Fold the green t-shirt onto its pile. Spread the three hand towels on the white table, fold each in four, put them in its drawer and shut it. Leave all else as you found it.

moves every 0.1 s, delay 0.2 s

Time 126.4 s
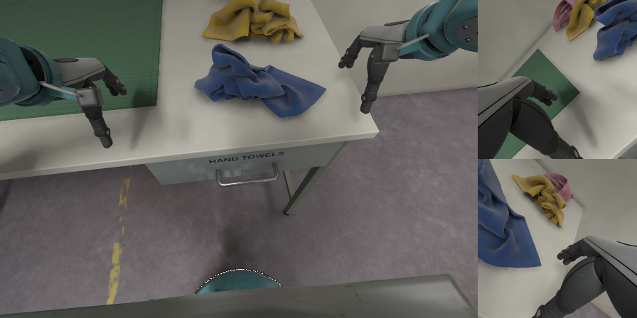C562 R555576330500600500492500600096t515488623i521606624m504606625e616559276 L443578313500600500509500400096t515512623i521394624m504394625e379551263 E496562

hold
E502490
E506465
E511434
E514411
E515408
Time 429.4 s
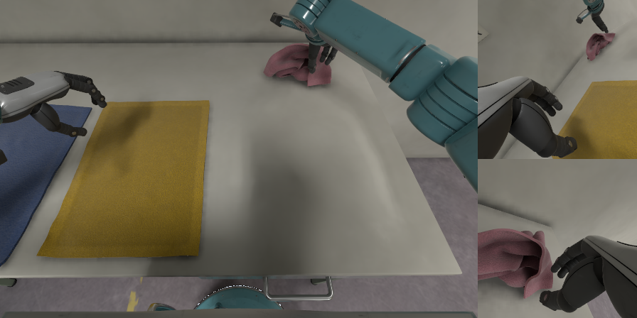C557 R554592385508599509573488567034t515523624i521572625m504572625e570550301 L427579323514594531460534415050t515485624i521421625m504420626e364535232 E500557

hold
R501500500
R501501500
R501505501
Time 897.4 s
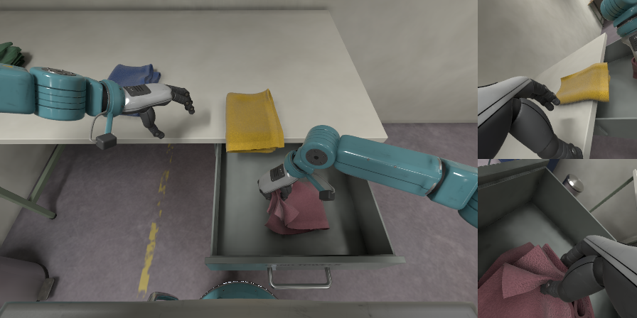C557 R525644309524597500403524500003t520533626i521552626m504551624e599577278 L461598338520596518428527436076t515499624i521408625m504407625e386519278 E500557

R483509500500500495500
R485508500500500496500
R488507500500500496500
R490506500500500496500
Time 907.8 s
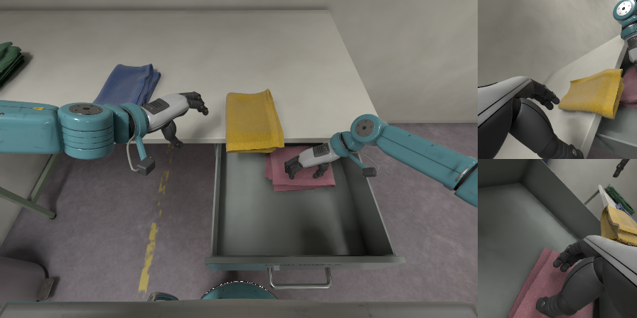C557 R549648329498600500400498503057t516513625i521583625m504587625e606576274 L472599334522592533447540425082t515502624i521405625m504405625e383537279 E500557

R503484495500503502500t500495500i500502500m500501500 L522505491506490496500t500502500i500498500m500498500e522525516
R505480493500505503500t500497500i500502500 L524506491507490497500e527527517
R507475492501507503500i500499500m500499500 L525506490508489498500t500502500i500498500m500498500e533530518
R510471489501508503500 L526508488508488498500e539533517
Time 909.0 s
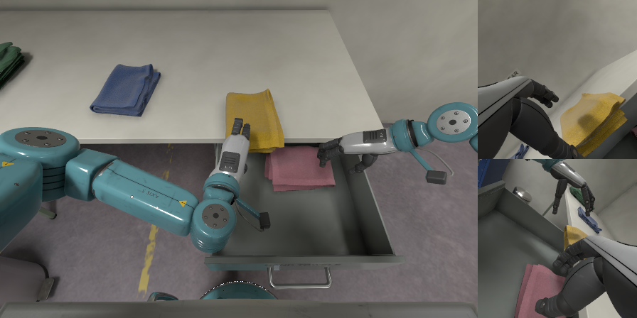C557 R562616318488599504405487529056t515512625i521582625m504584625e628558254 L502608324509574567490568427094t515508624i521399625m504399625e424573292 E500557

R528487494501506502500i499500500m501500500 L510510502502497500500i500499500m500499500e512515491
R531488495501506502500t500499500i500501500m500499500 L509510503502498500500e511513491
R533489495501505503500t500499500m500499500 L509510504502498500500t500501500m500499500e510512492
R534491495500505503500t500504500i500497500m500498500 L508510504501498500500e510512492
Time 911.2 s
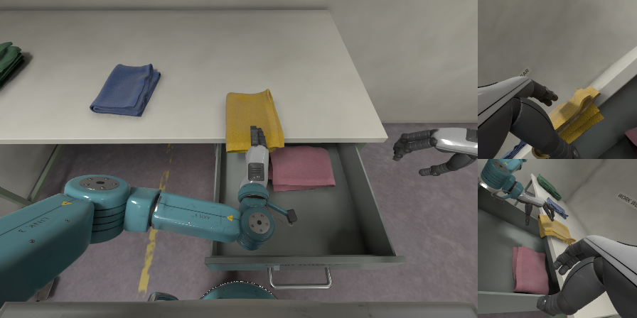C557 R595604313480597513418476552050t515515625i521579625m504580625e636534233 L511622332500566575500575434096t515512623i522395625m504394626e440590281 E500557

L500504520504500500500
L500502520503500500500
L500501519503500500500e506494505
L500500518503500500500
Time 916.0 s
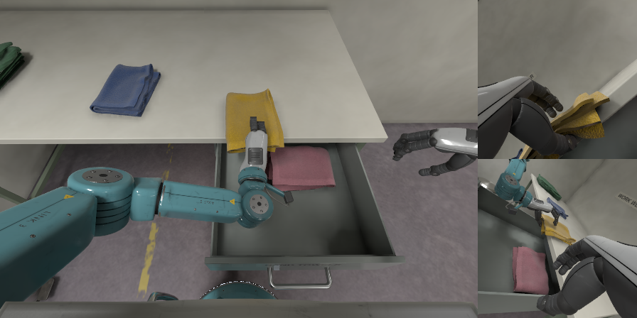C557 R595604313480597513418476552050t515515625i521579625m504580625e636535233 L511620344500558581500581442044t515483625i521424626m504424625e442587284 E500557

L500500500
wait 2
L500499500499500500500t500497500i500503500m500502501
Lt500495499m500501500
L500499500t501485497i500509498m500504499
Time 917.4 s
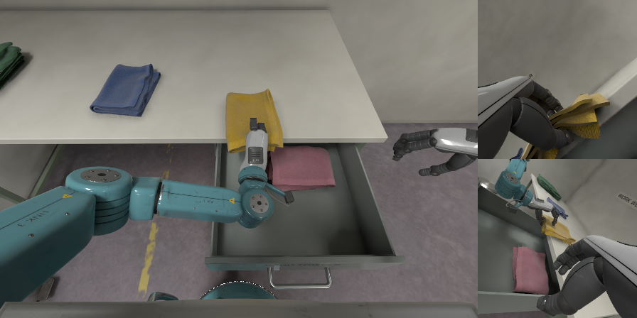C557 R595604313480597513418476552050t515515625i521579625m504580625e636535233 L511619343500560580500580440027t515474625i521433625m504431625e442587284 E500557

Lt503470488i499518493m500509496
L500499500t503474489i499517494m500509497
L500499500t503478490i499516494
L500499499499500500500i499517494m500507498
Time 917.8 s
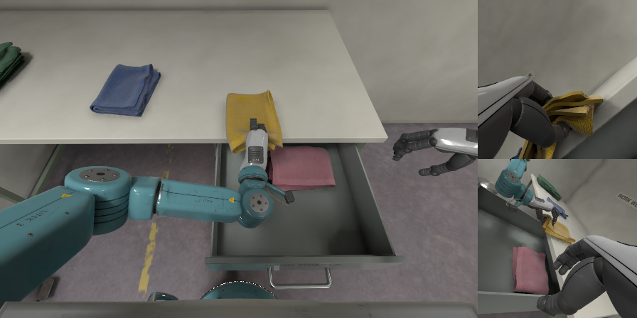C557 R595604313480597513418476552050t515515625i521579625m504580625e636535233 L511619343500561580500580439008t516461622i521439624m504437623e441587284 E500557

L500499499t503478490i500518493
Lt503477490m501508498
L500499500t503476489i500519492m501508497
Li499519493m500509497
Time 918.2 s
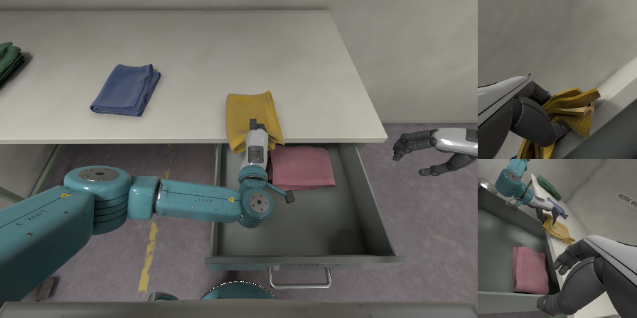C557 R595604313480597513418476552050t515515625i521579625m504580625e636535233 L511618343500561579500579439006t515460622i520439624m504439624e441587284 E500557

hold
Lm500509497
Lt502475488i497520492
Lm501509496
Lt503474488
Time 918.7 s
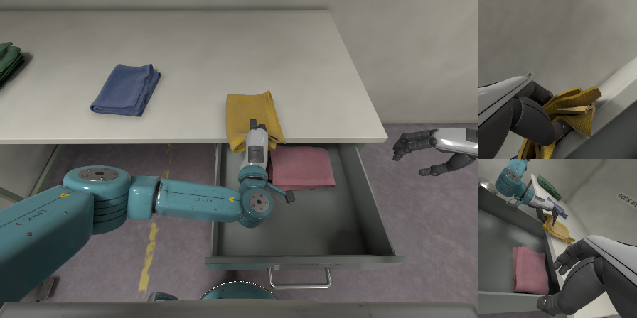C557 R595604313480597513418476552050t515515625i521579625m504580625e636535233 L511618343500561579500579439006t516460622i522440625m504439624e441587284 E500557

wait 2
Li502521491m500509496
hold
L500497501499500500500
L500493502497500500500
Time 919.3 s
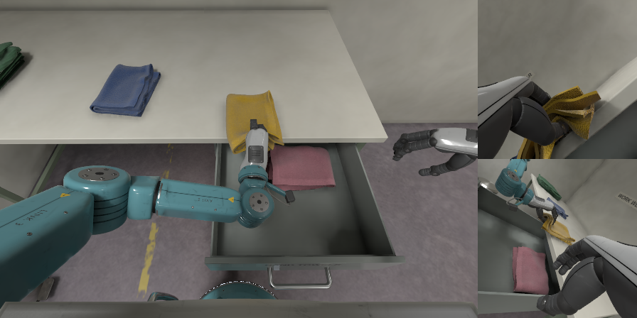C557 R595604313480597513418476552050t515515625i521579625m504580625e636535233 L511618343500561579500579439005t515460623i519440625m504440624e441587284 E500557

L500488504497500500500
L500485505497500500500
L500483505497500500500e497490509
L500482505496500500500
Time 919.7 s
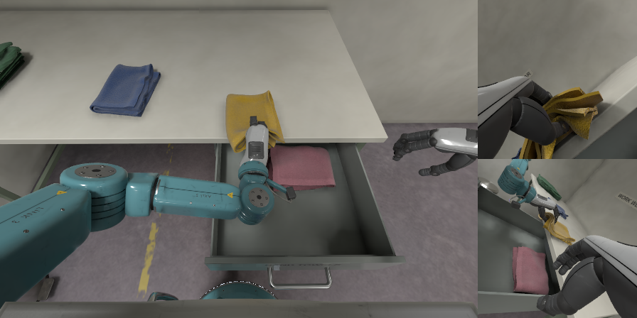C557 R595604313480597513418476552050t515515625i521579625m504580625e636535233 L511615344500563577500577437005t516460623i521440625m504440624e440585285 E500557

L500481505496500500500
L500479505497500500500
L500479505496500500500
L500479505495501500500
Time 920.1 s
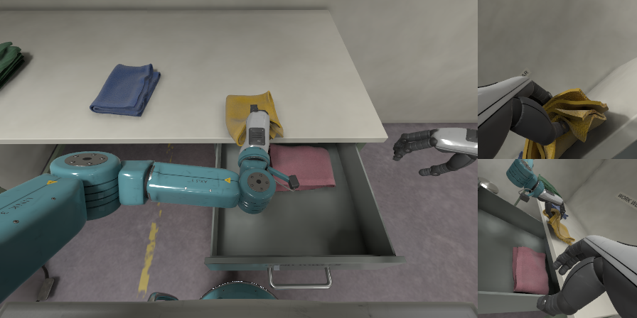C557 R595604313480597513418476552050t515515625i521579625m504580625e636534233 L511608346501568574500574432005t516460623i521440625m504440624e438581289 E500557

L500478504494502500500e495486509
L500476503494502501500e494484510
L500475503494502501500m501509496e495484509
L499475504494503500500
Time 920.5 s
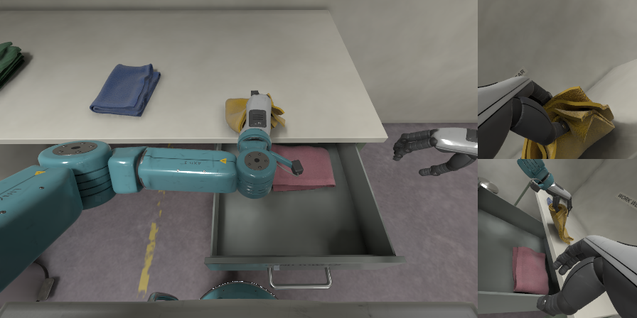C557 R595604313480597513418476552050t515515625i521579625m504580625e636534233 L511599347502573569499569427005t516460623i521440625m504440624e437577292 E500557

L499475503493503500500t503473487
L500476502493504500500
L500477500493505501500
L498477497493507501500
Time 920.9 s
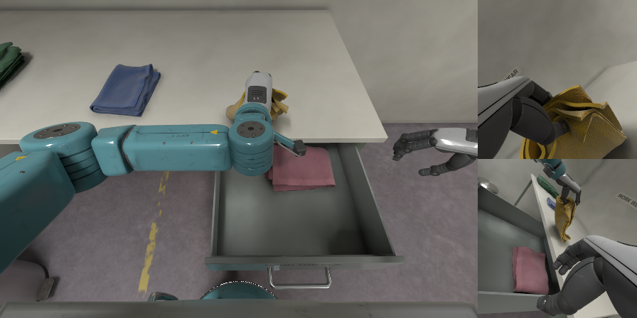C557 R595604313480597513418476552050t515515625i521579625m504580625e636535233 L511589349504579562495562421005t516460623i521441625m505441624e435571295 E500557

L497477493493509501500e487483506
L497479490493510501500
L497485489493510502500
L497492489494510502500
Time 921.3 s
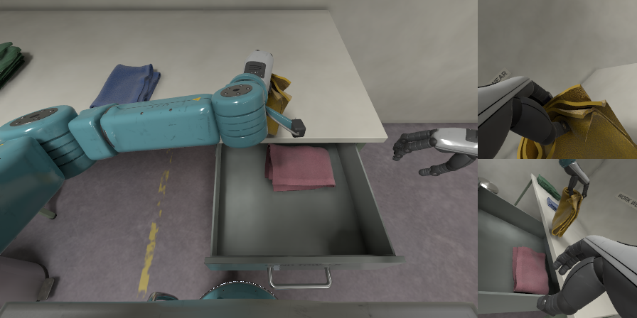C557 R595604313480597513418476552050t515515625i521579625m504580625e636535233 L511580347508585553486553416005t517460623i521441625m505441624e431565298 E500557

L497498487495511502500
L497500485495512502500
L498501483495513502500
L497502482496513501500
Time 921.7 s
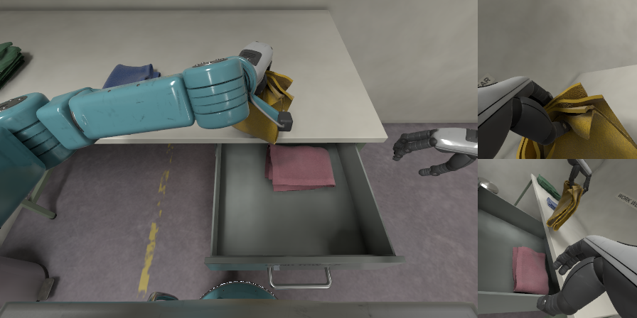C557 R595604313480597513418476552050t515515625i521579625m504580625e636535233 L510576342513589543472545415005t517461623i521441625m505441624e425561298 E500557

L497503481496513501500
L497503480496513502500m500508497e484495497
L498503481496513502500e485493497
L498504483496512502500
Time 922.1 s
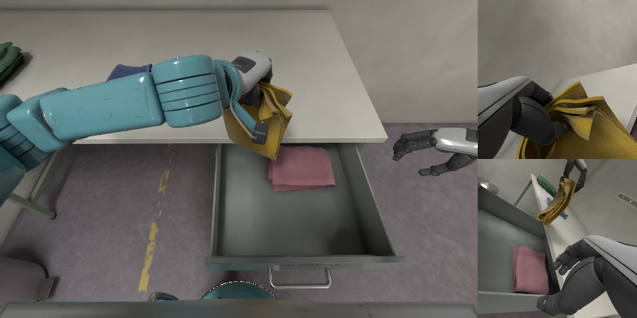C557 R595604313480597513418476552050t515515625i521579625m504580625e636535233 L509577334519592535455540420005t518461623i521441625m505441624e417561296 E500557

L497504483496512502500m500508497
L497505483497513503500
L497507484497513503500
L498509484497513503500
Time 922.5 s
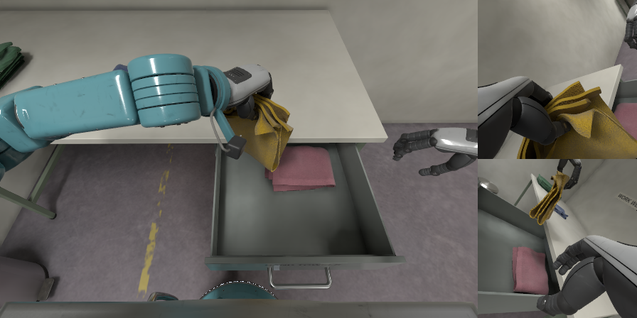C557 R595604313480597513418476552050t515515625i521579625m504580625e636535233 L508578326521594527442535426005t518461623i521441625m505442624e411559295 E500557

L498510484497513503500
L497510485498513503500
L497511485498513503500
L497512485497513503500
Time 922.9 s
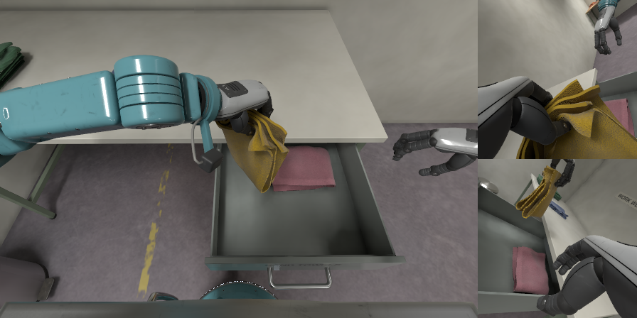C557 R595604313480597513418476552050t515515625i521579625m504580625e636535233 L507582318521596519426528439004t519461623i521441625m505443624e407558293 E500557

L498512485497513504500
L498512486498513504500
L498513487498512503500
L497514487498511503500
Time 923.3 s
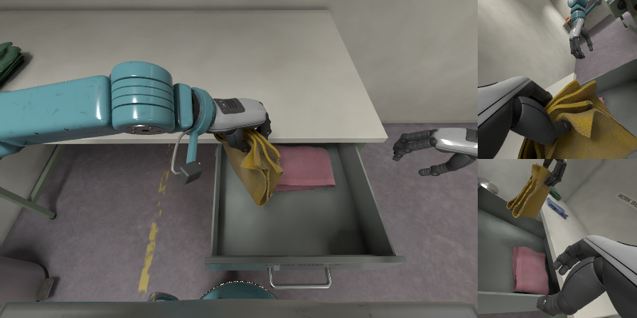C557 R595604313480597513418476552050t515515625i521579625m504580625e636535233 L506587312520597512415523453004t519461623i520441625m505443624e403557291 E500557

L497515487498511503500
L497517486499511503500e496499498
L496518487499510502500m500507497
L496519487499510502500
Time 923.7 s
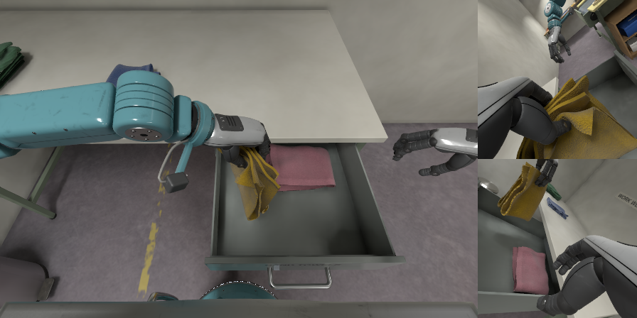C557 R595604313480597513418476552050t515515625i521579625m504580625e636535233 L504593306517598506407518468004t519461623i520441625m505443624e402557290 E500557

L497519488499510503500
L498517489499510503500i499521491
L498514490499511503500
L498512492499511502500
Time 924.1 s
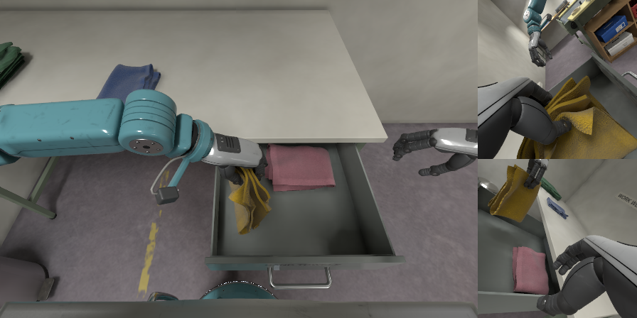C557 R595604313480597513418476552050t515515625i521579625m504580625e636535233 L503600301515599503403515480004t520461623i520441625m504443624e401559289 E500557

L499508495500508502500
hold
hold
hold
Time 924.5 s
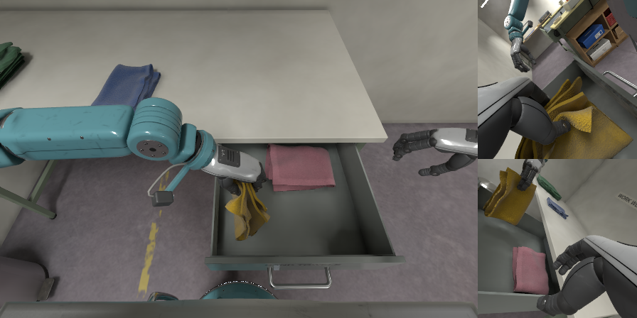C557 R595604313480597513418476552050t515515625i521579625m504580625e636535233 L502606297511599500401511496003t518461623i516441625m504444624e402559289 E500557

hold
hold
hold
hold
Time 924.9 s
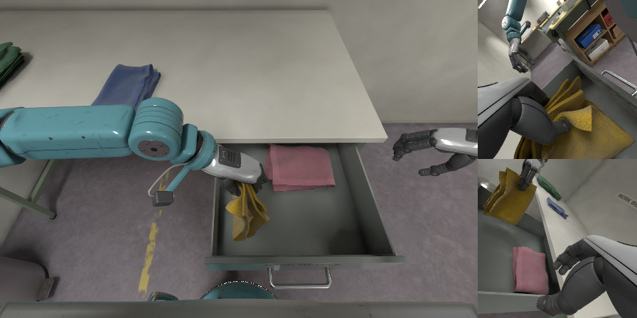C557 R595604313480597513418476552050t515515625i521579625m504580625e636535233 L502606297510599501401510497003t518461623i516441625m504444624e402559290 E500557

hold
hold
hold
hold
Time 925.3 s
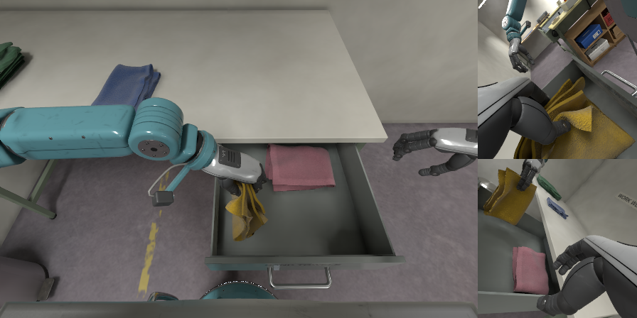C557 R595604313480597513418476552050t515515625i521579625m504580625e636535233 L502606297510599501401510497003t518461623i516441625m504444624e402559290 E500557

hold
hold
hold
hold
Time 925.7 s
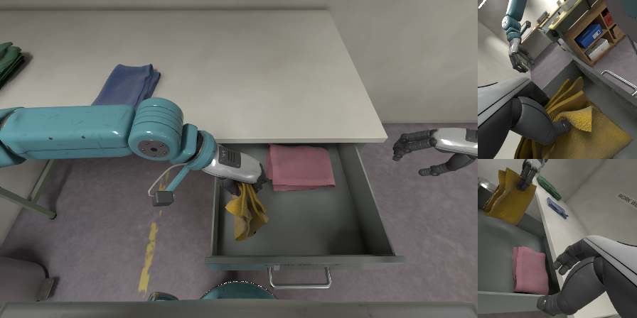C557 R595604313480597513418476552050t515515625i521579625m504580625e636535233 L502606297510599501401510497003t518461623i516441625m504444624e402559290 E500557

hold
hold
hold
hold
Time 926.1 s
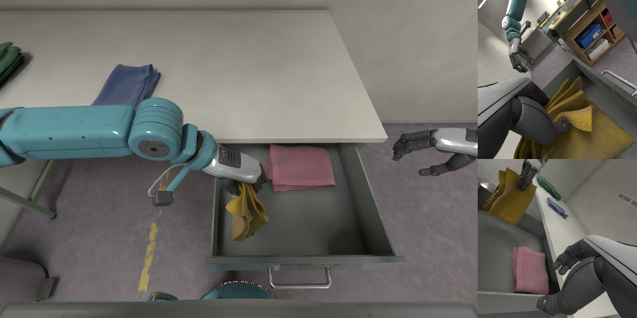C557 R595604313480597513418476552050t515515625i521579625m504580625e636535233 L502606297510599501401510497003t518461623i516441625m504444624e402559290 E500557

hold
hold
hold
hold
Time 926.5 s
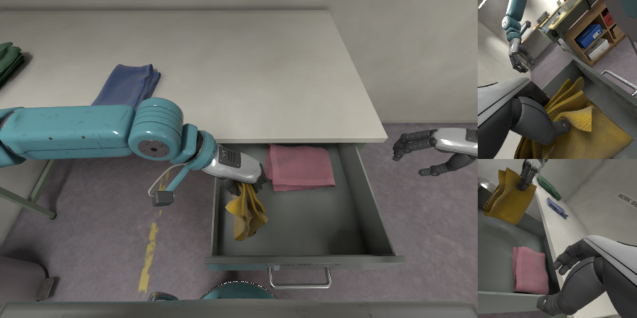C557 R595604313480597513418476552050t515515625i521579625m504580625e636535233 L502606297510599501401510497003t518461623i516441625m504444624e402559290 E500557

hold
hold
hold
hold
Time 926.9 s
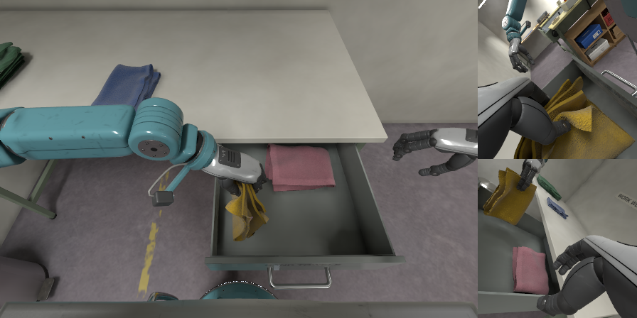C557 R595604313480597513418476552050t515515625i521579625m504580625e636535233 L502606297510599501401510497003t518461623i516441625m504444624e402559290 E500557

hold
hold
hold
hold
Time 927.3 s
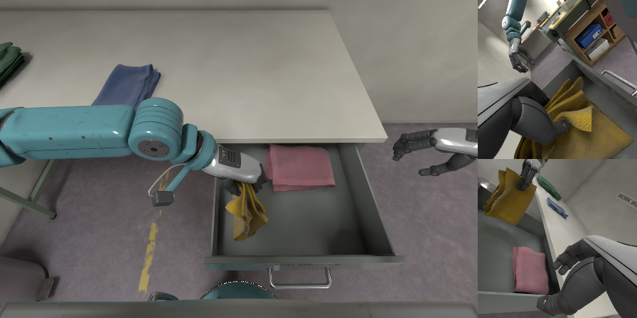C557 R595604313480597513418476552050t515515625i521579625m504580625e636535233 L502606297510599501401510497003t518461623i516441625m504444624e402559290 E500557

R500503500 L500503500e500508499
R500510500e500507502 L500510500e500526497
R500518500e500513503 L500518501499500500500e501542496
R500522501e500515504 L500521501e502547496
R500519501e500512504 L500518500e503543497
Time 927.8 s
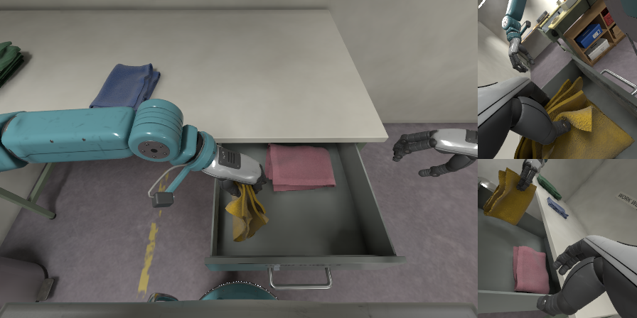C557 R595604312480597513418476552050t515515625i521579625m504580625e636535233 L502606296510599501401510497003t518461623i516441625m504444624e402563289 E500557

R500512499e500507502 L500511499501500500500e503534496
R500503499 Le503520495
hold
hold
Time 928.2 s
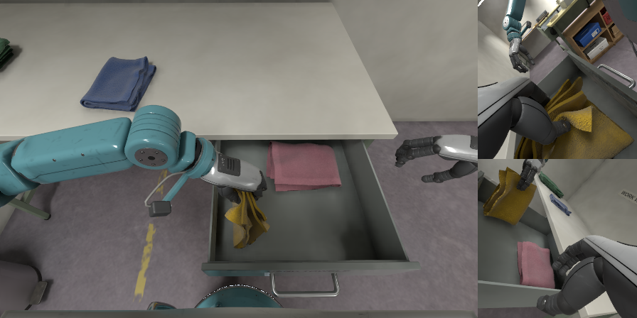C557 R595604308480597513418476552050t515515625i521579625m504580625e636531230 L502606292511599500401511496003t518461623i516441625m504444624e403571283 E500557

hold
hold
hold
L503503500500501501500
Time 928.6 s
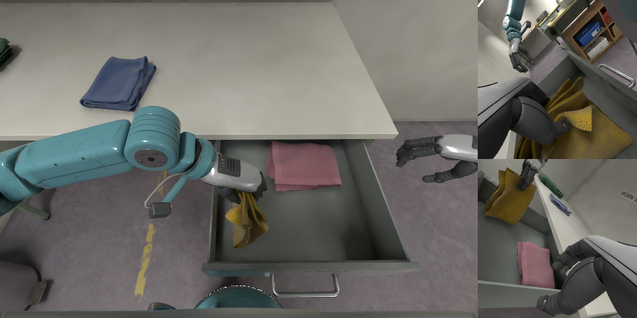C557 R595604308480597513418476552050t515515625i521579625m504580625e636531230 L502606292511599500401511497003t518461623i516441625m504444624e403573282 E500557

L506506500500502502500
L509509501500502503500
L511511500500502503500
L512513500
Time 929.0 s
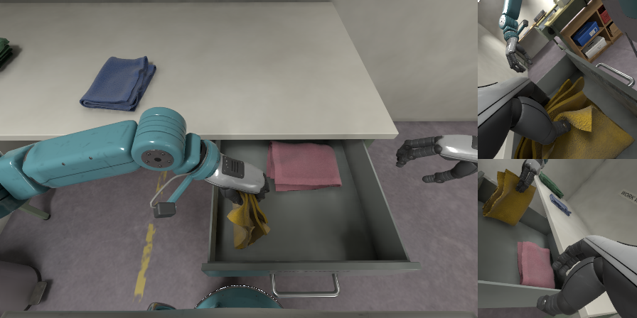C557 R595604308480597513418476552050t515515625i521579625m504580625e636531230 L504608292509600500400509498003t518461623i516441625m504444624e405574283 E500557

L513513500500501502500
L515514500500501503500
L517515499500501504500
L520517499501500504500
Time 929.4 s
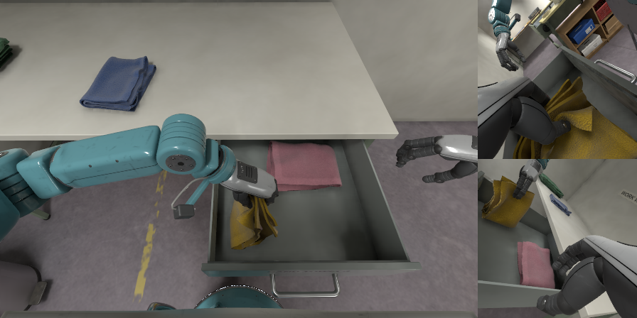C557 R595604308480597513418476552050t515515625i521579625m504580625e636531230 L509613292505600500400505500003t518461623i516441625m504444624e411576285 E500557

L521518500501500504500
L522518500500500504500
L523517500500500504500t501472486
L524515499500500503500
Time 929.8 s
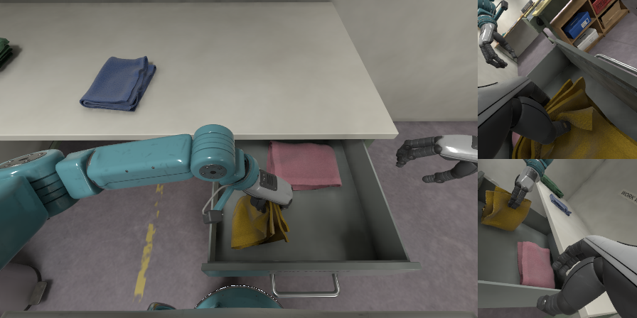C557 R595604308480597513418476552050t515515625i521579625m504580625e636531230 L517620292499600500400499501003t518461623i516441625m504444623e421579287 E500557

L524513499500500503500
L525512500500500504500
L526511500501500504500
L526511500501500504500
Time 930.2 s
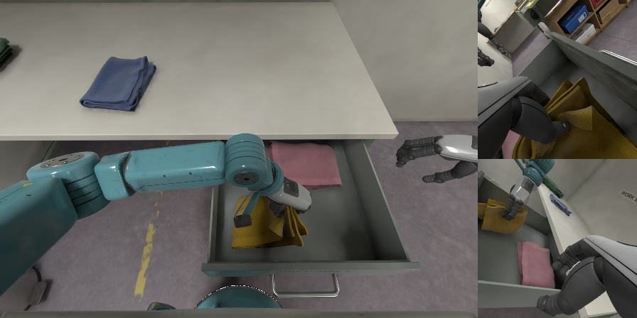C557 R595604308480597513418476552050t515515625i521579625m504580625e636531230 L527627292494600500400494501003t518461623i516441624m504444623e433581287 E500557

L525510500500499504500
L524510500500500503500
L523511499500500503500
L522511499500500503500
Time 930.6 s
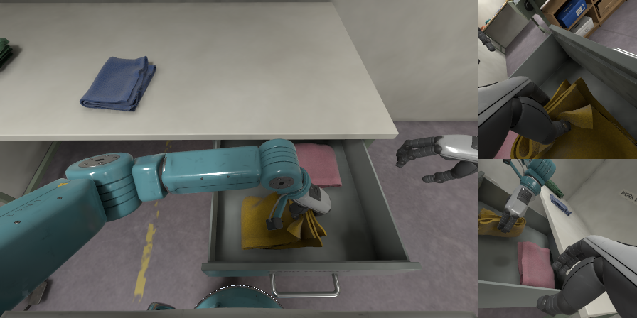C557 R595604308480597513418476552050t515515625i521579625m504580625e636531230 L536631292488599500401488501003t518461623i516441624m504444623e447581287 E500557

L521511500501500503500
L520511500501500503500
L518511499500500503500
L515510499500500503500
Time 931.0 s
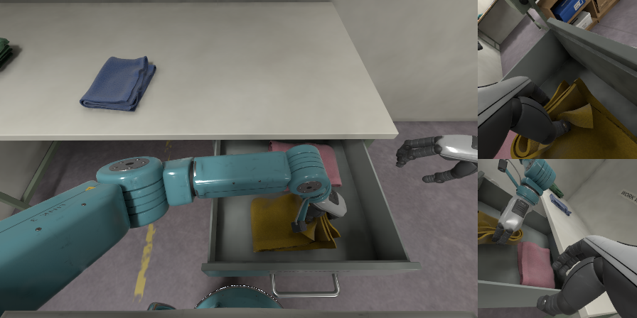C557 R595604308480597513418476552050t515515625i521579625m504580625e636531230 L547636292483599500401483501003t518461623i516441624m504444623e459581285 E500557

L512509500
L509507500
L507506500
L505505500
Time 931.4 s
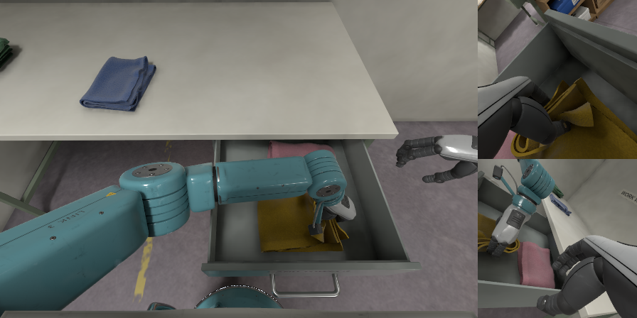C557 R595604308480597513418476552050t515515625i521579625m504580625e636531230 L552640292480598500402480501003t518461623i516442624m504444623e468580282 E500557

L504504500500500499500
hold
hold
hold
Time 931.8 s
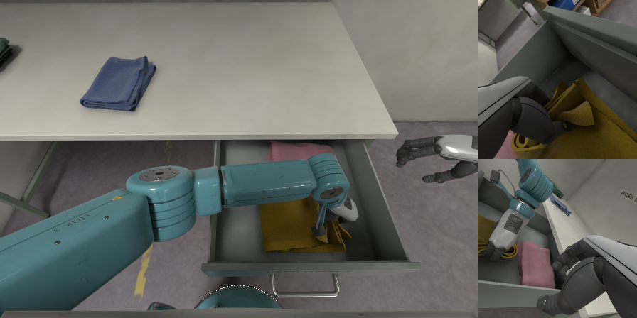C557 R595604308480597513418476552050t515515625i521579625m504580625e636531230 L554643292480598500402480501003t518461623i516442624m504444623e471580280 E500557

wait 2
L501500500500500498500t501474488i504519493
L502499500500500495500t500477490i504517494m501505498
L502499500500500494500t499483493i502513495m500503499
L502499500500500495500t496496498i500504498m500499500
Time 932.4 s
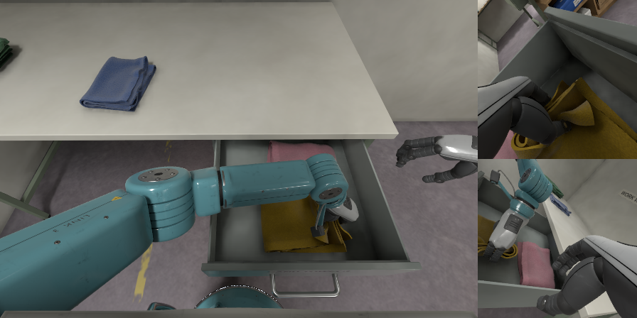C557 R595604308480597513418476552050t515515625i521579625m504580625e635531230 L555642292483598500402483501004t520461623i520441625m504444624e471580280 E500557

L502500500500500495500t495506501i500497500m500494501
L502500501500500495500t495506501i501498500m500496501
L502499500500500495500t494510501i501495500m500493501
L502499500500500495500t496506500i501497500m500496501
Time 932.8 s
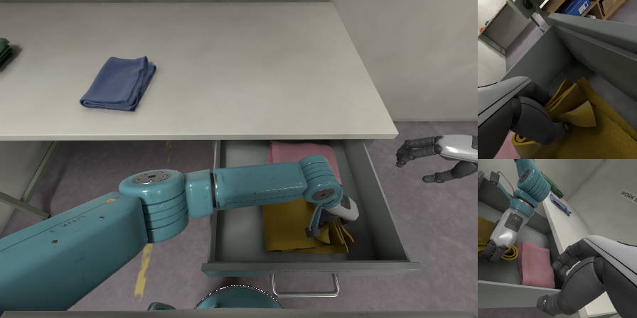C557 R595604308480597513418476552050t515515625i521579625m504580625e635531230 L556642292490600500400490501012t518465624i521439625m504439625e467582280 E500557

L502499500500500494500t497510500i501493500m500494500
L502498500500500494500t500502500i500498500m500499500
L502497500500500494500t501504500i500495500m500495500
L501498500500500494500t502500500i499499500m500498500
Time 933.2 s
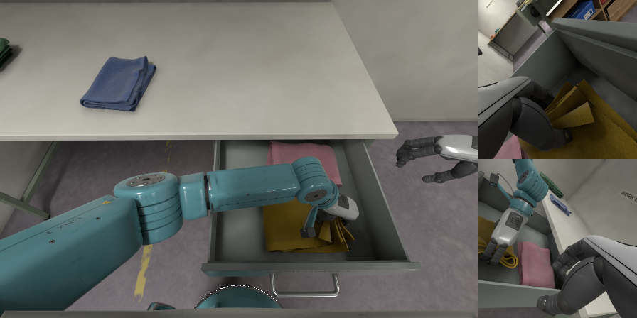C557 R595604308480597513418476552050t515515625i521579625m504580625e636531230 L557642292499600500400499501027t513475625i522433625m504433625e465584280 E500557

L502498500500500494500t501504500i500495500m500494500
L502498500500500495500t501501500i500499500m500498500e494501502
L502498500500500495500t500506500i500494500m500494500e494500503
L502498500500500494500t500502500i500498500m500499500e493500503
